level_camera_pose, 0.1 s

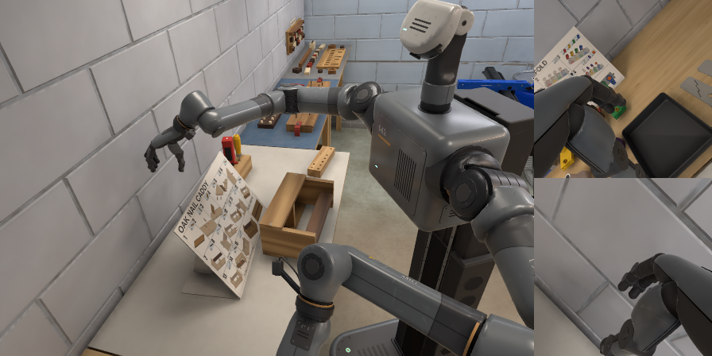R -352 556 907, -12 99 0, -99 -12 5, 66, tips 17 5 124, 27 88 125, 6 88 125, -16 88 121. L -7 662 326, 0 100 0, 46 0 89, 96, tips 16 10 123, 29 -102 125, 6 -104 124, -18 -104 121. Base. Camera 892, -5 57 82, 100 8 0
R412639477488599500401488505066t500500500i500500500m500500500r500500500 L498666332500600500546500589096t500500500i500500500m500500500r500500500 B500500500

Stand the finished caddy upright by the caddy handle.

R412639478488599499401488505066i500499500r500501500 Li500499500 B498500507
